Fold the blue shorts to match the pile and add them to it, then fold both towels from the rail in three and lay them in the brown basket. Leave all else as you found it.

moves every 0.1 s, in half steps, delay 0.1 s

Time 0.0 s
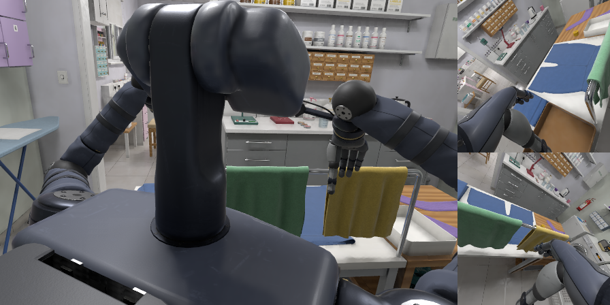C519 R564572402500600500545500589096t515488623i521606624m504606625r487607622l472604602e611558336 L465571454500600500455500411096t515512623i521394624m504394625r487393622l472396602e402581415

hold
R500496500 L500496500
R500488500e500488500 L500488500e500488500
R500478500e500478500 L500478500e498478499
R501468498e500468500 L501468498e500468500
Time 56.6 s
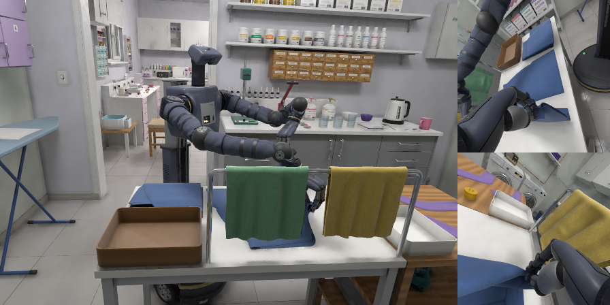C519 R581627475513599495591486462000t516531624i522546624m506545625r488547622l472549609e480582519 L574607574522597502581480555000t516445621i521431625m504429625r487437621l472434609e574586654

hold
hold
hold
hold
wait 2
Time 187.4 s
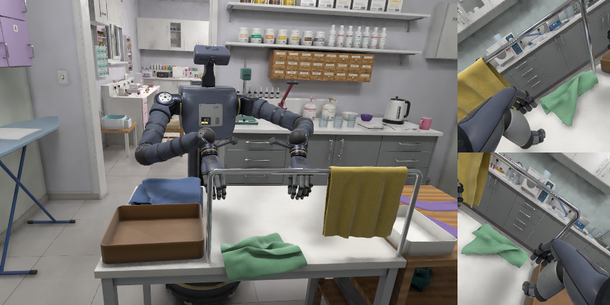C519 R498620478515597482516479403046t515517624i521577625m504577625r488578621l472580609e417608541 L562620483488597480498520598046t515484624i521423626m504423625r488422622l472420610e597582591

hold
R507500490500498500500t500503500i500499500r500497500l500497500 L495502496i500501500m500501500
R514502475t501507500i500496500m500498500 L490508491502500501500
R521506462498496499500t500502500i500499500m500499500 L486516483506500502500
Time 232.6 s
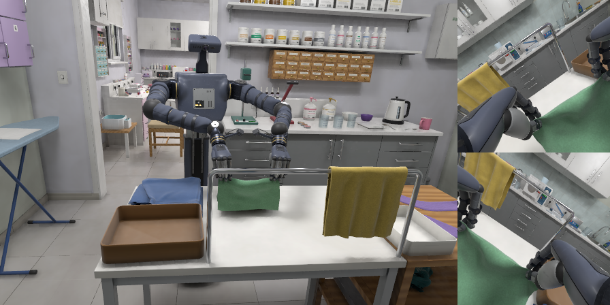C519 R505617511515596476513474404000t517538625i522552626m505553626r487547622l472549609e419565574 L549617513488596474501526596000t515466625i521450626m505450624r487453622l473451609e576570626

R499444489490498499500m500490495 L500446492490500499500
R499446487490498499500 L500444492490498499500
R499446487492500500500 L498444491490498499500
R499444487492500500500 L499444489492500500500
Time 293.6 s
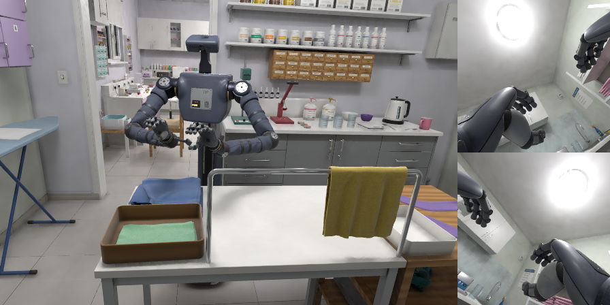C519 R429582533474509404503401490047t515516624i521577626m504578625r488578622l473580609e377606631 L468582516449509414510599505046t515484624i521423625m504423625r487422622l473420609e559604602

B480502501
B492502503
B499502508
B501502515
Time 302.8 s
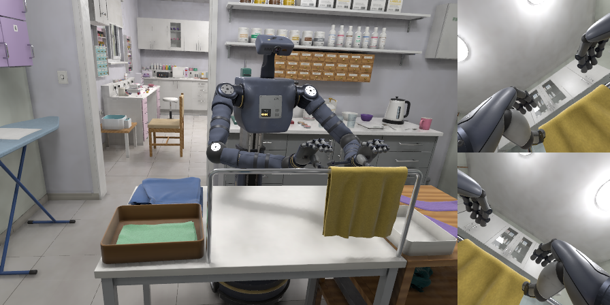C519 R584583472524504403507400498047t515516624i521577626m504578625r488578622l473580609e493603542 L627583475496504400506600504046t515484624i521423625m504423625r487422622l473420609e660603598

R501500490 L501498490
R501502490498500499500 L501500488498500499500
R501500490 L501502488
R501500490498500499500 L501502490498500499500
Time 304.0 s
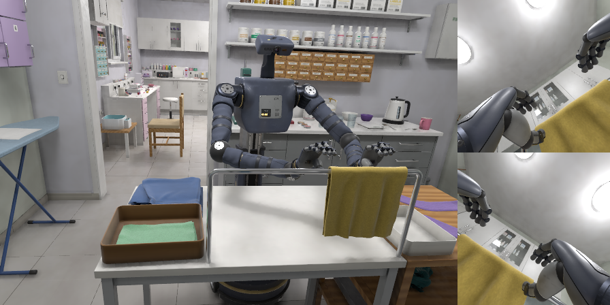C519 R585583464524498403506400503047t515516624i521577626m504578625r488578622l473580609e497601540 L628583468496499400507600498046t515484624i521423625m504423625r487422622l473420609e657600591

R501500490 L501500490498500499500
R501500490498500499500 L501500490
R501500490 L501500490498500499500
R499502487498500499500 L501500490
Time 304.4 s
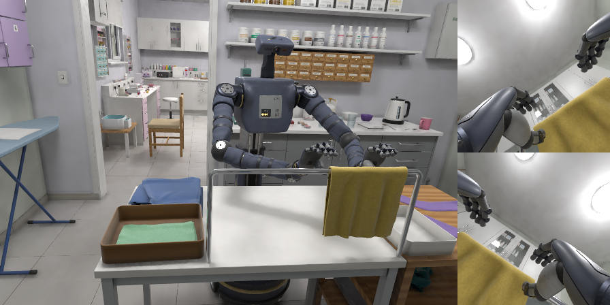C519 R585583462523497403506400505047t515516624i521577626m504578625r488578622l473580609e498601540 L628583465495497400507600497046t515484624i521423625m504423625r487422622l473420609e655599588

R501502488 L501500488498500499500
R501500490498500499500 L501502488498500501500
R501498490 L501502490
R501500490498500501500 L501500490498500499500
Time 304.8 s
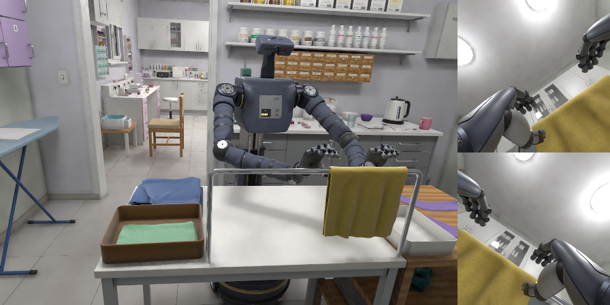C519 R585583460523495403506400506047t515516624i521577626m504578625r488578622l473580609e500600539 L629583463495495400507600495046t515484624i521423625m504423625r487422622l473420609e653598585

R501500490 L501498490
R501502488498500499500 L501500490498500499500
R501500488 L501502488
R501500490498500499500 L501500488498500499500
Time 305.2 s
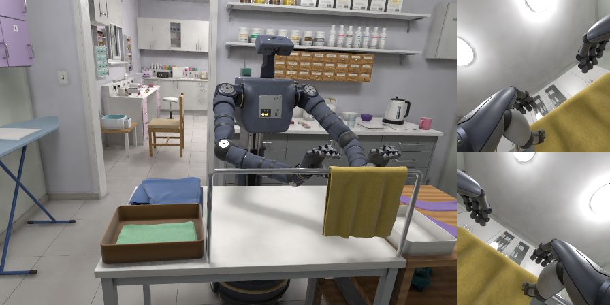C519 R585583457523494403506400508047t515516624i521577626m504578625r488578622l473580609e502599538 L629583461495494400508599493046t515484624i521423625m504423625r487422622l473420609e651596582

R501500490 L499500489
R501500490498500499500 L501500490
R501500490498500499500 L501500490498498499500
R501500490 L501500490
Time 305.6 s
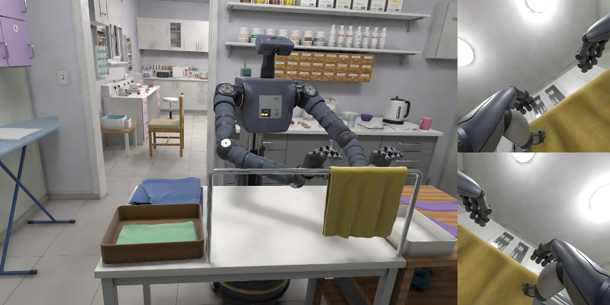C519 R586583455523492403506401509047t515516624i521577626m504578625r488578622l473580609e503598538 L629583458495493400508599492046t515484624i521423625m504423625r487422622l473420609e649595580

R501500488498500499500 L501500488498500501500
R501502488 L501500488
R501502490498500501500 L499502487
R501500490 L497504489500500500500e489486482
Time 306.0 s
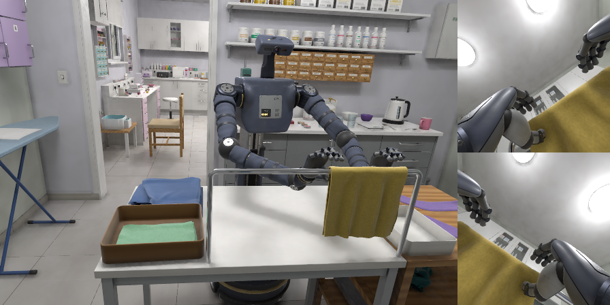C519 R586584452523491403506401510047t515516624i521577626m504578625r488578622l473580609e506597537 L629584455495491400507599491046t515484624i521423625m504423625r487422622l473420609e646594576

R501500490498500499500 L495504488e489478480
R501500490 L501500488498500499500e490476478
R499500487498500499500 L505498489e492476479
R501500488 L500498492498500499500e493470479
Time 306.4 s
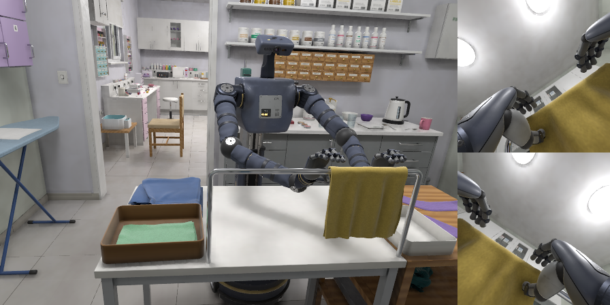C519 R586584450523490403506401512047t515516624i521577626m504578625r488578622l473580609e508596537 L629584453495490401508599490046t515484624i521423625m504423625r487422622l473420609e643590572

R501500490498500499500 L502498494e495466480
Le498476487
R499498498 L502498499
hold
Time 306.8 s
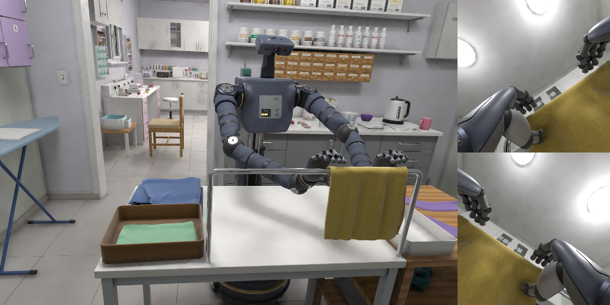C519 R586584448523489403506401513047t515516624i521577626m504578625r488578622l473580609e510595536 L629584452495489401508599489046t515484624i521423625m504423625r487422622l473420609e642584568

hold
hold
hold
hold
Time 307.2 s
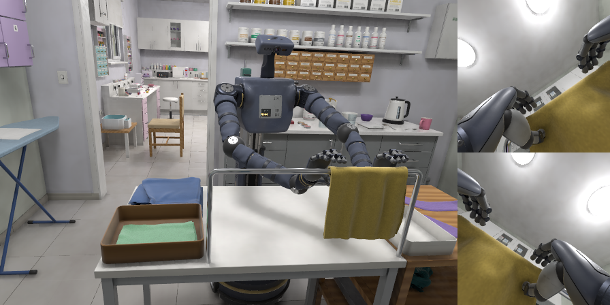C519 R586584448523489403506401513047t515516624i521577626m504578625r488578622l473580609e510595536 L629584452495489401508599489046t515484624i521423625m504423625r487422622l473420609e642583568

hold
hold
hold
hold
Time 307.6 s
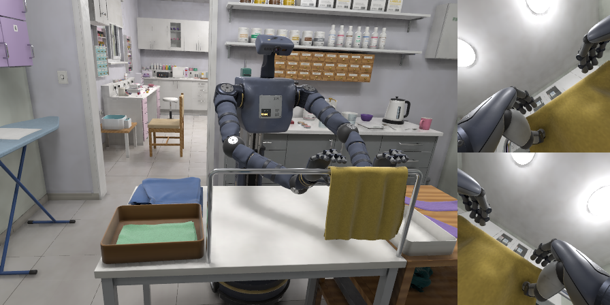C519 R586583448523489403506401513047t515516624i521577626m504578625r488578622l473580609e510595536 L629584452495489401508599489046t515484624i521423625m504423625r487422622l473420609e642584568

hold
hold
hold
hold
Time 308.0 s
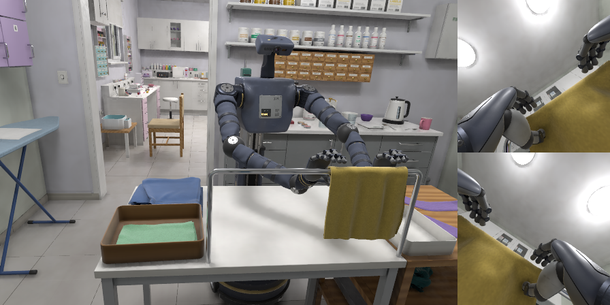C519 R586584448523489403506401513047t515516624i521577626m504578625r488578622l473580609e510595536 L629584452495489401508599489046t515484624i521423625m504423625r487422622l473420609e642584568

hold
Rt500503500i500496500m500497500r500497500l500498500 Lt500497500i500503500m500503500r500504500l500503500
Rt500505500i500495500m500495500r500495500l500496500 Lt500495500i500505500m500505500r500505500l500504500
Ri500495500m500495500r500495500 Lr500505500l500504500
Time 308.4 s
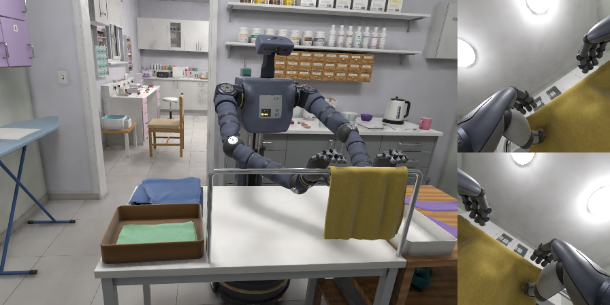C519 R586584448523489403506401513046t515516624i521577626m504577625r488577622l473580609e510595536 L629584452495490401508599489045t515484624i521423625m504423625r487423622l473421609e642584568

Rt500504500i500494500m500495500r500495500l500496500 Lt500496500i500504500m500505500r500505500l500504500
Rt500504500i500495500m500495500r500495500l500496500 Lt500496500i500504500m500505500r500506500l500504500
Rt500504500i500494500m500495500r500495500l500496500 Lt500496500i500504500m500505500r500505500l500504500
Rt500504500i500494500m500495500r500495500l500496500 Lt500496500i500504500m500505500r500506500l500505500
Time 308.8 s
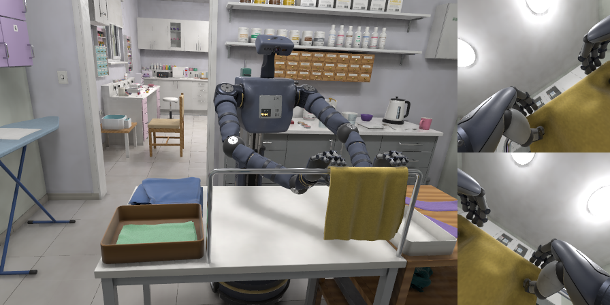C519 R586584448523489403506401513032t515522624i521569626m504570625r488570622l473574609e510595536 L629584452495490401508599489033t515478624i521430625m504431625r487431622l473427609e642584568

Rt500504500i500494500m500495500r500495500l500496500 Lt500496500i500504500m500505500r500506500l500505500
Rt500505500i500494500m500495500r500495500l500495500 Lt500496500i500504500m500505500r500506500l500505500
Rt500505500i500493500m500495500r500495500l500495500 Lt500495500i500504500m499505500r500506500l500505500
Rt500505500i500492499m500495500r500495500l500495500 Lt500495500i500504500m499505500r500506500l500505500
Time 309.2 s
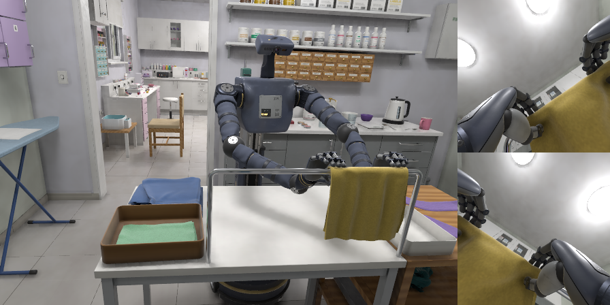C519 R586583448523489403505401513023t515526625i521564626m504564626r488564622l473569609e510595536 L629583452495489401508599489024t515474624i521434625m504436625r487438622l472433609e642584568

Rt500506500i500491499m500494500r500495500l500495500 Lt500495500i500505500m500505500r500506500l500505500
Ri500496499m500494500r500495500l500494500 Lt500494500i500505500m500506500r500507499l500506500
R501504498t500503499m500493499r500494500l500494500 Lt500493499i500505500m500507499r501508499l500506500
Rm500492499r500493499l500494500 Lt500497499i500506500m500508499r501504499l500506500
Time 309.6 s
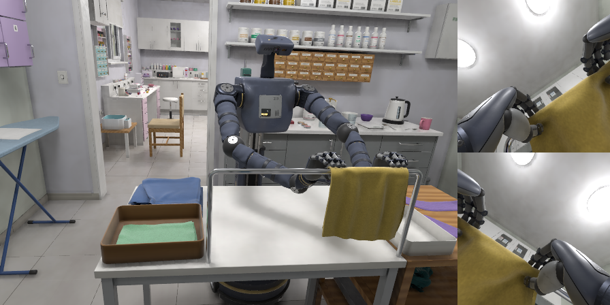C519 R586583448523488403505401513020t515526626i521562627m504561627r488560622l472562609e510595536 L629583452495489401508599489020t515473625i521438626m504439627r487441623l472439609e642583568

Rt500509498i500493498m500496498r500492499l500493500 Li500507500m500503499l500506500
Rt500514497i500491497m500495497r500496498 Lt500496499i500508499l500506500
Rt501519496i499489497m500495497r501495498 Li500510499l500506500
Rt501519495i499489497m500494497r501494498 Lt500491498i500507498m501506498r500504498l501503500
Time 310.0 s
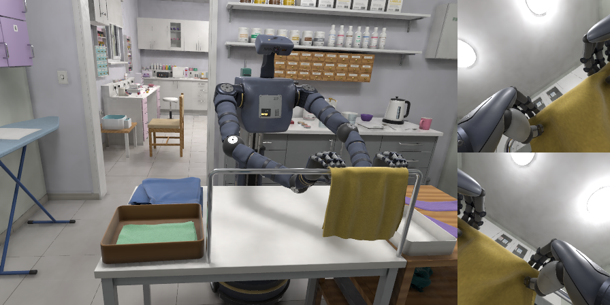C519 R586583448523488403506401513019t515526625i522560626m504560627r487558623l472555610e510595536 L629583452495489401508599489019t515475625i521440627m503440627r487442623l472446610e642583568

Rr501495498 Lt501485497i499510497m501507498
Lt501480495i499513495m501509497l501501500
Rr501494498l500499500 Lt501479495i499512495
Rr501495498 Li499512495m500509497l500502500
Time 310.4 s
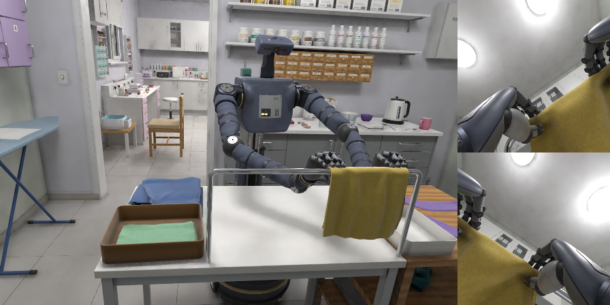C519 R586583449523488403506401513018t515528625i521561627m503560626r487558623l472554610e510595536 L629582452495489401508599488017t515474625i521443627m504442627r487444622l473449610e642583568

Li499512495
Lt502478495
Li500513495
hold
Lt502477494m501510496
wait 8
R500506494 L502510494
R501506496 L501510496
R501506498 L501510498
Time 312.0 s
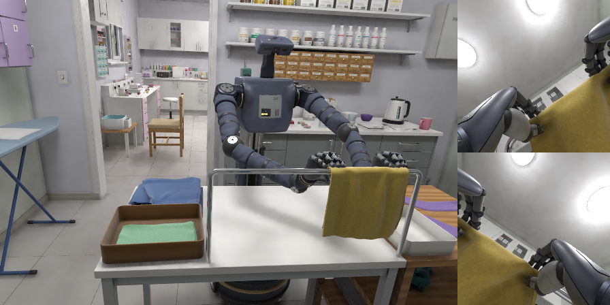C519 R586583449523488403506401513017t515528625i521560627m503560626r487558623l472553610e510595536 L629582453495489401508599488016t515474626i522443627m504443627r487444622l473451610e643583569

R501506498 L500512500
R499506498 L500512500
R499506498 L501512498
R499506496502502501500 L501510496
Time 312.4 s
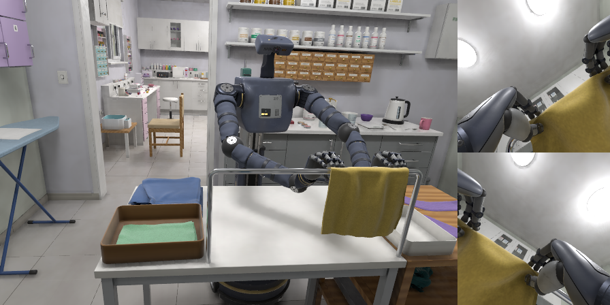C519 R586583450523488404506401513011t516531624i521557626m503559626r488557622l472553610e509595537 L629583454495489401508599488013t515472626i522445627m504444627r487445621l473451610e644584569

R500506494 L502510494i499511496
L502510492502498499500
R498506493502500499500 L502510492
R499506496 L502508492m500507497
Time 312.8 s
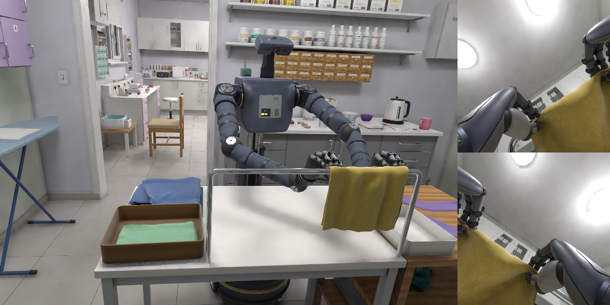C519 R586583451523489403506401513007t516535623i521555625m504558625r488555622l472553610e509596537 L629583455495489401508599488004t515467625i522450625m504446626r487446621l473451610e646584570

R499506496i500494498 L502508494t501483495
R499506496 L501508496
R499506498m501496499 L501506496502500501500m501508497
R499504498 L501506496i499507497
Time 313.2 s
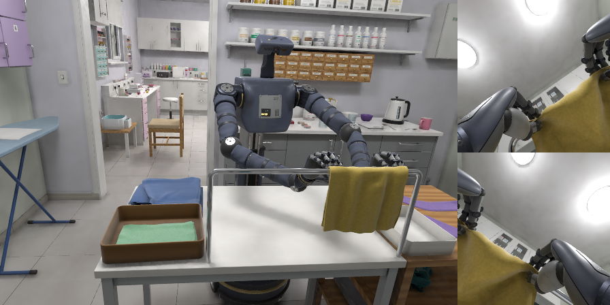C519 R586584452523489403506401512005t516536623i521555625m504557625r488554621l472553610e508596537 L629584455496489401508599489004t515467625i522450625m503446626r487446621l473451610e647584571

R499504498502500501500i499494498l500499500 L501506498
R500504500t500510498 L501506498
Ri499493498 L501506498502500501500
R500502500t500510497 L500504500
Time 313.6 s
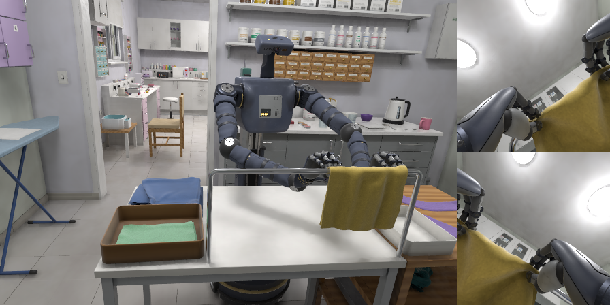C519 R586584452523490403506401511004t516537623i521555625m504556625r488554621l472552610e507597537 L629584456496489401508599489003t515467625i522450625m504447626r487446621l473451610e648584572

R499502502t500510496i500492497m500495498l500499500 L501504502
R499502504t500511496i500491497
R499500504l500499500 L499502502
R499500504 L499500504
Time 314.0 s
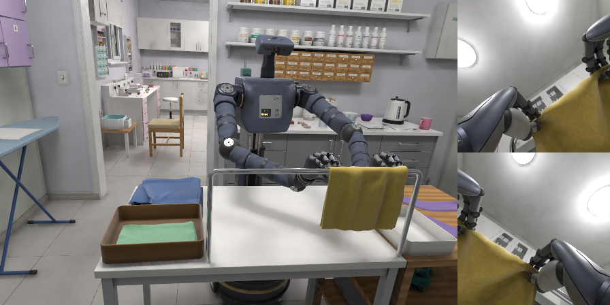C519 R586584453523490403506401511003t516537623i522555626m504555625r488554621l472551610e506597538 L629585456496490401508599490003t515467625i522450625m504447626r487446621l473451610e649584572

R501500504i499492497 L501502504
R500502506 L501502504
R500502506502500501500 L499500504502500499500
L499500504
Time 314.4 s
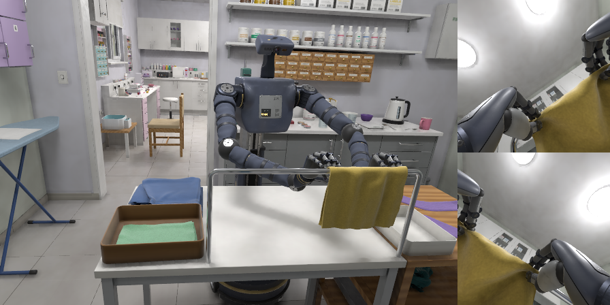C519 R586584454523490403506401511003t516536624i521554626m504555625r488554621l472551610e506598538 L629585457496490401508599490003t515467625i522450625m504448626r487446621l473451610e649585573

R499498504 L499500504500500500500
hold
L499500502
hold
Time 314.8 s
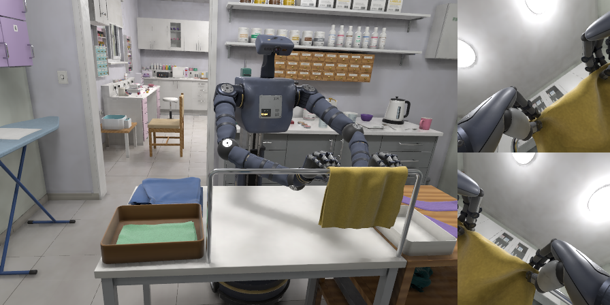C519 R586585454523491403506401510003t516536624i521554626m504555625r488554621l472551610e505598538 L629585458496491400508599491003t515467625i522450625m504448626r487446621l473451610e651584574

hold
hold
hold
hold
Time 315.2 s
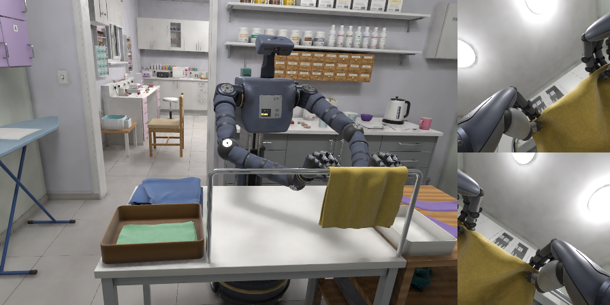C519 R586585454523491403506401511003t516536624i521554626m504555625r488554621l472551610e505598538 L629585458496491400508599491003t515467625i522450625m504448626r487446621l473451610e651584574

hold
hold
hold
hold
hold
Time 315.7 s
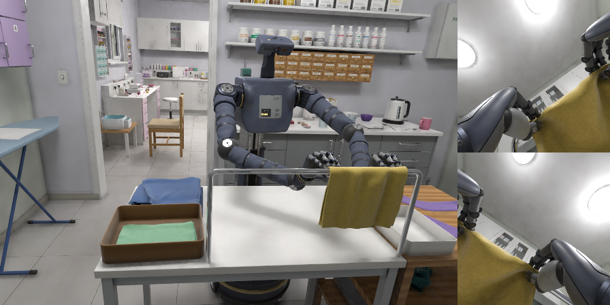C519 R586585454523491403506401511003t516536624i521554626m504555625r488554621l472551610e505598538 L629585458496491400508599491003t515467625i522450625m504448626r487446621l473451610e651584574

Rt501514495i499491496m500495498 Lt501480494i498509497m500507497r500501500
Rt502524490i498486494m500493497r500498499 Lt503470488i498514493m500510495r501502499
Rt503528487i498483492m500491496r500497499 Lt504466485i498517492m501511494r501503499
Lt504467485i499519491
R501496504502500501500 L499494502502500501500
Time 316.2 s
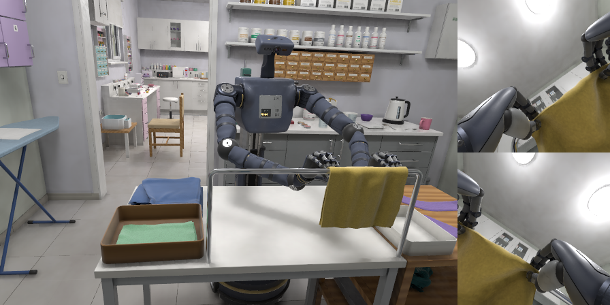C519 R586585454523491403506401511002t515537623i517555625m503554625r488552621l472551610e505598538 L629585458496491400508599491001t514465624i519448626m504448626r488448620l473451610e651584574

R500492508504500499500t505528487i503482493l500499500 L500490506504500501500
R499486512506500500500r500498499 L501484511506500502500
R498480514508500500500 L498480514510500501500
R497474516512500501500t505529487i503481492m501491496l500499500e476496495 L497472516512500501500
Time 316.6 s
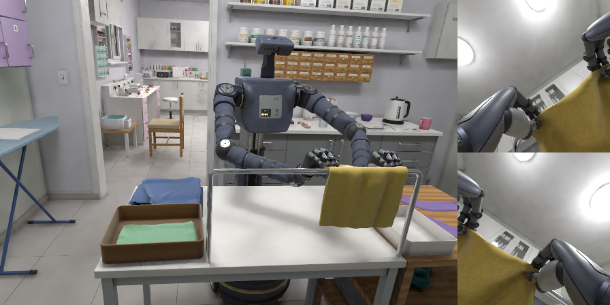C519 R586583456523495403506400507002t514537623i516555625m503554625r488551620l472550610e503599538 L629583459496495400507600495001t516464624i522448626m505448626r488449620l473451610e654583576

R499470518514500502500 L499466518514500502500
R499466518516500501500 L499462518516500503500
R499462518516500501500i494483493 L499462518516500501500
R497460518516500503500m502490496 L499460516516500501500
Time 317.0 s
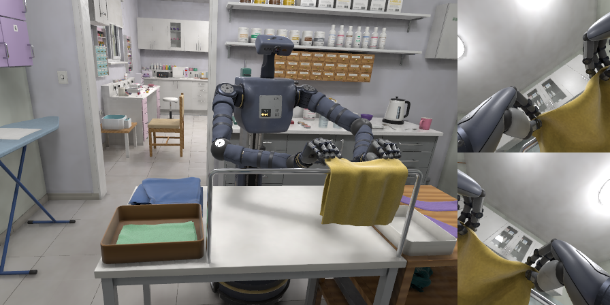C519 R585576460523506403507400495000t518538624i528552625m503554625r488550620l472549610e498598538 L629576463496506400506600506001t516464624i522448626m505448626r488449620l473451610e663580582

R497460516518500503500 L497460516518502501500e533466522
R496458513518500501500t501530486 L498458514518502503500
R497458512518500501500 L499458512518500503500
R499458512518500503500 L499458512518500501500
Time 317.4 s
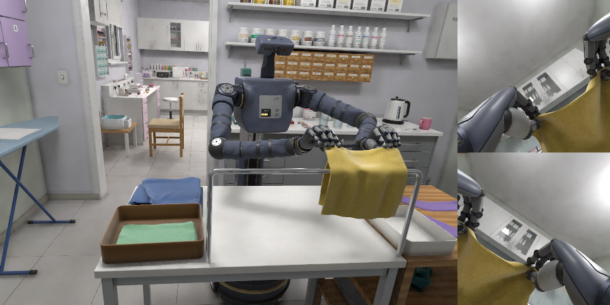C519 R585568463523520405508402482000t517538624i528551625m504553626r488550620l472549610e495597537 L628568466495520402505598519001t516465624i522449626m505448626r488449620l473451610e670573587

R499456512518500503500e500476485 L498458514518500501500
R498458514516500501500m501490495e503474484 L498458514516500501500
R500458515515500500500 L498460514516500503500
R500460515514500502500 L499460512514500502500
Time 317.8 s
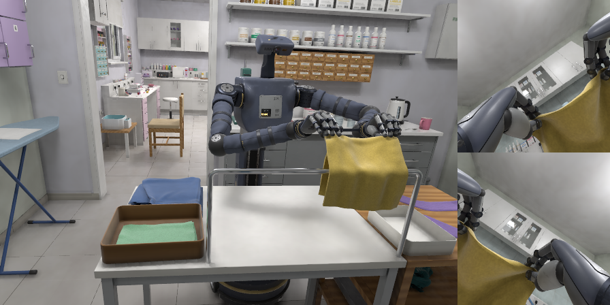C519 R585559466522532408509405469000t517538624i528551625m504553626r488550620l472549610e495593535 L628559469495532405504595532001t516465624i522449626m505448626r488449620l473451610e675565589

R499460512514500502500 L501460513515500500500
R499460512514498502500 L498460514514500502500
R498458514512498501500 L498460514514500502500e510444509
R498460514512500501500e505484491 L498460514514500502500e507440510
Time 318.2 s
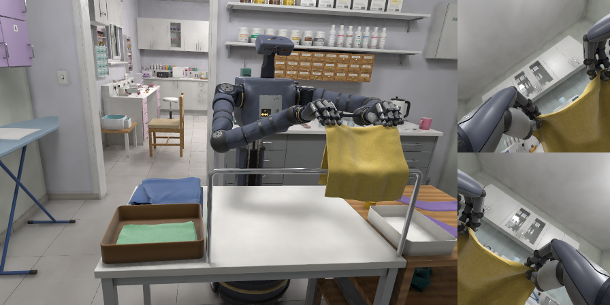C519 R584551469523542412511409459000t517538624i528551625m505553626r488550620l472549610e497588532 L628551472495542409503591542001t516465624i522449626m505448626r488449620l473451610e677556591

R498460514514502502500e515470485 L498458514512500501500e505442510
R498460514514502502500e515464484 L498460514513500499500
R498460514512500501500i491485493e514466487 L500460515515500500500
R498462514512500501500e515470490 L500462515514500502500
